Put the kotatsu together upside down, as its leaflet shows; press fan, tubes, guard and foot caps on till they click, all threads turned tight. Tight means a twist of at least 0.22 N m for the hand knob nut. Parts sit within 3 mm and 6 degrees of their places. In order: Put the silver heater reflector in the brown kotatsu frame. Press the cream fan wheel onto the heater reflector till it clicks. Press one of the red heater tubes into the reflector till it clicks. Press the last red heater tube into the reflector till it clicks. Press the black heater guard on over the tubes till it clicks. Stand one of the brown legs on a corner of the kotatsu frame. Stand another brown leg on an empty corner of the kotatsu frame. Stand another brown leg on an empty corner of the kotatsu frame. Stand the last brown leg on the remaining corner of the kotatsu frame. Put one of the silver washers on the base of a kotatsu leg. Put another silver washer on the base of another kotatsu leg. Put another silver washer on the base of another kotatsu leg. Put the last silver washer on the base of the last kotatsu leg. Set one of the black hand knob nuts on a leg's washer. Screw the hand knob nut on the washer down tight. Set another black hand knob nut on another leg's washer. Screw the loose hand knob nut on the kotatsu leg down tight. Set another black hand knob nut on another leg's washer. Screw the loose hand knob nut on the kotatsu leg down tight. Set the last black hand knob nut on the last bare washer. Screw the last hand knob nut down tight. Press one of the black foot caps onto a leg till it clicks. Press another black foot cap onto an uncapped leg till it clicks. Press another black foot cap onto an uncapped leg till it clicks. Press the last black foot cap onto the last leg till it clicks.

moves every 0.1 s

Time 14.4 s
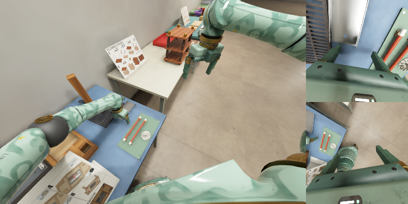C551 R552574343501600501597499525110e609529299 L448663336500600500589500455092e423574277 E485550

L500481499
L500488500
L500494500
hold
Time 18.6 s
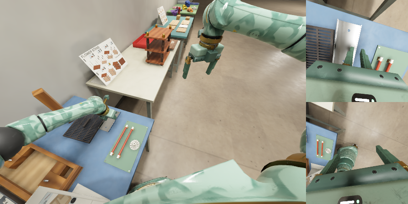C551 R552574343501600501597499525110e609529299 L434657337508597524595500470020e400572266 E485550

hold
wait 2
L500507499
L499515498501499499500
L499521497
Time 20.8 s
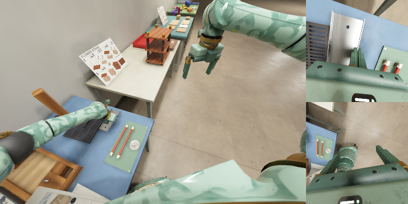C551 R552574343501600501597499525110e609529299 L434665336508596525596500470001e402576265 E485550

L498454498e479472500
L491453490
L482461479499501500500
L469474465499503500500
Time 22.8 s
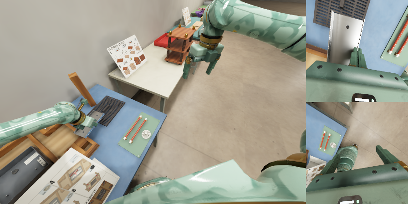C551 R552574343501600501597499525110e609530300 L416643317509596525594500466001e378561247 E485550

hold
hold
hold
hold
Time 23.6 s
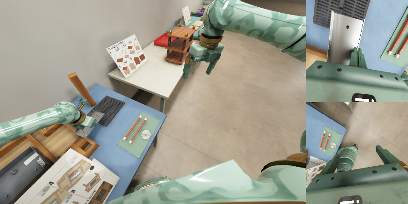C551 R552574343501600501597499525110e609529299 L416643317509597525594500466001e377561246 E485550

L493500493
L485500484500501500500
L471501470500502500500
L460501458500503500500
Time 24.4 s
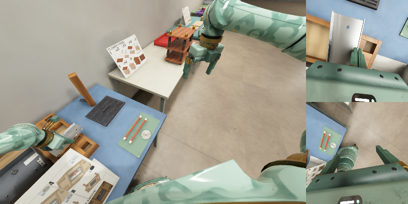C551 R552574343501600501597499525110e609530299 L389644290511596524592500460001e366555217 E485550

L450502448499504501500
L451502448499504500500
L450502448500503500500
L450502448500503501500
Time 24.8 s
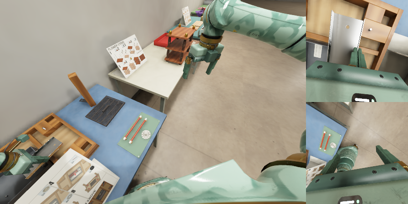C551 R552574343501600501597499525110e609530299 L369645269512596523590500456001e366548199 E485550

L451501449500504501500
L454503452500504500500
L463509461
L475516474499502501500
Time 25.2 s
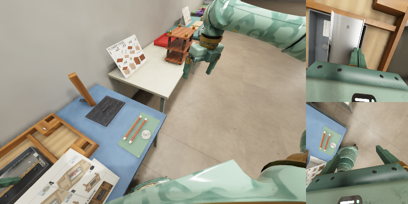C551 R552574343501600501597499525110e609530299 L350647250513596523588500452001e367544191 E485550

L487522487
L496524496
L500516499
hold
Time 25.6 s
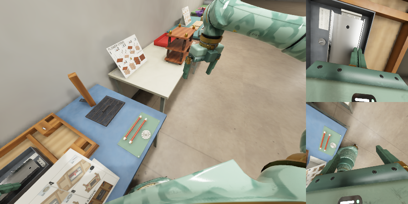C551 R552574343501600501597499525110e609530299 L347656246513597522587500451001e366548195 E485550

hold
hold
hold
hold
L500500500501500500500
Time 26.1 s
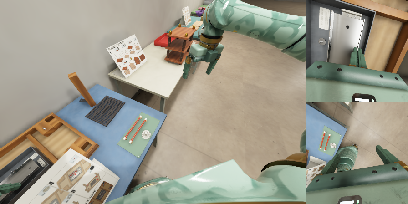C551 R552574343501600501597499525110e609529299 L347656246512597522587500451001e366548195 E485550

hold
hold
L501499500
hold
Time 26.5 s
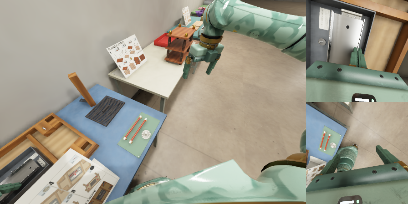C551 R552574343501600501597499525110e609529299 L347656247512597523587500451001e366548195 E485550

hold
L500502499
L501505498
L502508498
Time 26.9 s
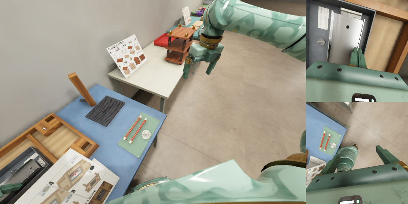C551 R552574343501600501597499525110e609529299 L347657246512597523587500451001e366548196 E485550

L503508498
L502509499
L500509499499500500500
L500510499
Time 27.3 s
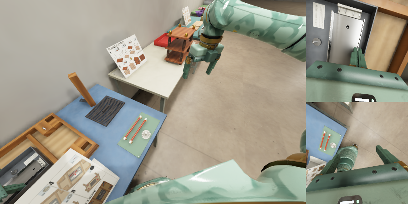C551 R552574343501600501597499525110e609529299 L347661246513597522587500451001e366550198 E485550

L500510499500500500500
L500509499
L501506500
L500503500
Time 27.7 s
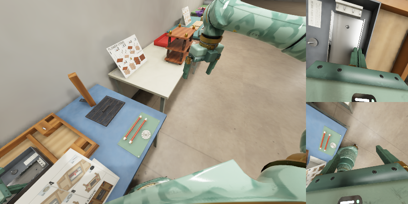C551 R552574343501600501597499525110e609530299 L347664246513597523587500451001e366553200 E485550

hold
hold
hold
L500501499499500500515
hold
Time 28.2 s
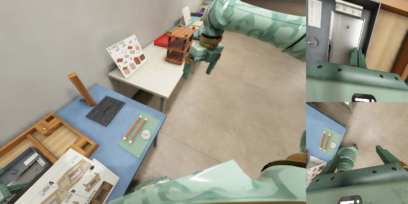C551 R552574343501600501597499525110e609530299 L347665246513596523587500451010e366553200 E485550

hold
hold
hold
hold
L501497499
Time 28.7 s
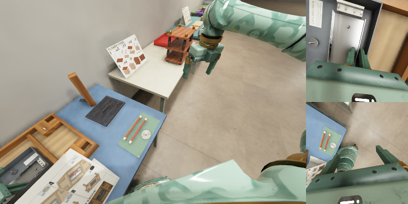C551 R552574343501600501597499525110e609529299 L347665246513597522587500451015e366553200 E485550

L500492500
L500483500
L500474500
L500464501
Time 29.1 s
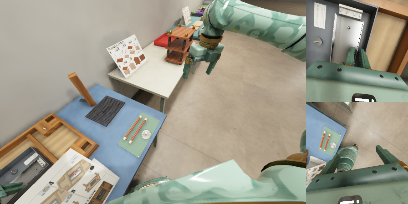C551 R552574343501600501597499525110e609529299 L347660246513597522587500451016e366549197 E485550

L502459503
L511467510500499500500
L523479520499498500500
L536486532498497500500
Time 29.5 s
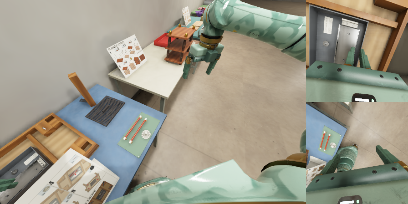C551 R552574343501600501597499525110e609530299 L351646250512597522588500452016e367543191 E485550

L545487540497496501500
L548487543497495501500
L549486544498495501500
L549486544498495501500
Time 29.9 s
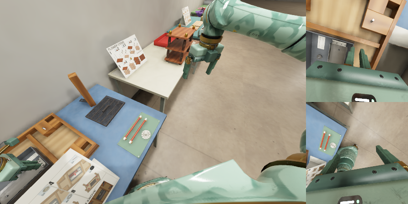C551 R552574343501600501597499525110e609529299 L370640267509598519591500458016e366546197 E485550

L550486544497495501500
L550486544497495501500e500517544
L549486544497495500500e502514548
L549486544497495500500
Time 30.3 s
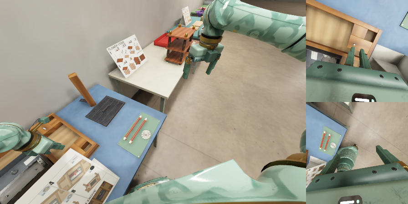C551 R552574343501600501597499525110e609530299 L391634286506599515593500464016e366553214 E485550

L549487543497495501500
L550486544497495501500
L549486543497495501500
L550486543497496501500
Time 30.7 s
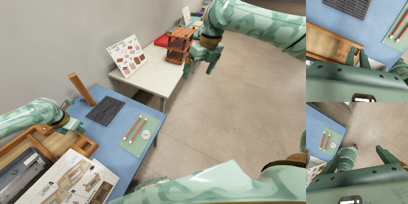C551 R552574343501600501597499525110e609529299 L412629304504599511596500471016e372558238 E485550

L550486543497496500500
L552487543497495500500
L555489540498495501503
L563497529498495501500
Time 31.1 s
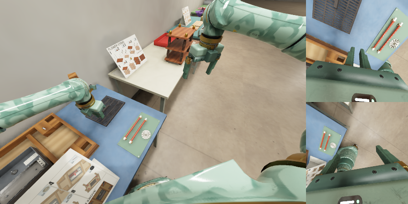C551 R552574343501600501597499525110e609529299 L433624321502600506597500477019e388558262 E485550

L568506516498495500504
L567516499498496500500
L565522486498497500504
L561526478498497500500
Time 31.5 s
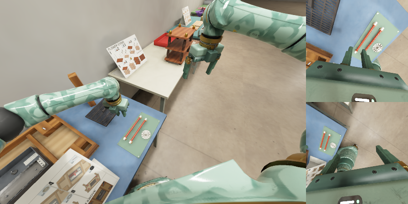C551 R552574343501600501597499525110e609529299 L460629323500600503599500483027e406561275 E485550

L559527476499497500504
L557527476499498500500
L553526477499498499500
L541527482499498499500
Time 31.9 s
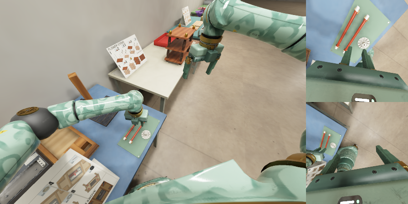C551 R552574343501600501597499525110e609529299 L484640313500600501599500487031e422568279 E485550

L526528489
L512527495
L504524498500500500500
L500514499
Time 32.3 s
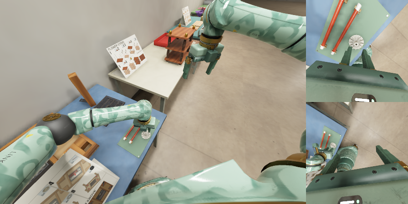C551 R552574343501600501597499525110e609529299 L491652310500600500599500488031e430575278 E485550

L500505499
hold
hold
hold
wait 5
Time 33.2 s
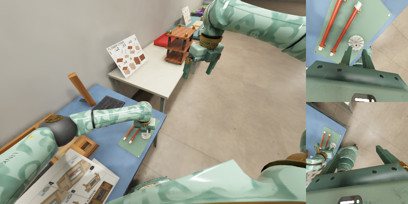C551 R552574343501600501597499525110e609529299 L491653310500600500599500488031e430576278 E485550

L499506501
L498514502
L498520501
L498522501
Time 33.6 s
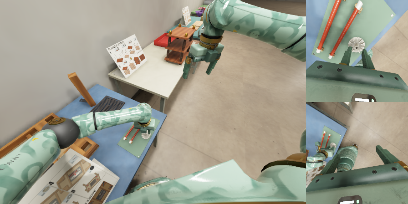C551 R552574343501600501597499525110e609529299 L490658311500600500599500488031e432579276 E485550

L499518501
L500512500
L500506499500500499500
hold
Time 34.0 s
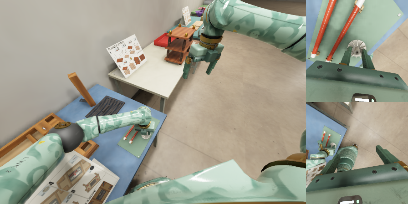C551 R552574343501600501597499525110e609529299 L490664311500600500599500488031e434582275 E485550

hold
hold
L500499500500500500469
hold
